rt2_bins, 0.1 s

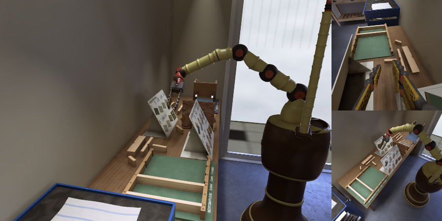R 758 345 1069, -12 73 -68, 99 17 0, 34. Base. Camera 87 1706 1506, 45 -84 -30, -88 -47 2

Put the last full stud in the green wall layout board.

0 128 128 128 128 128 128 189 137 111 128
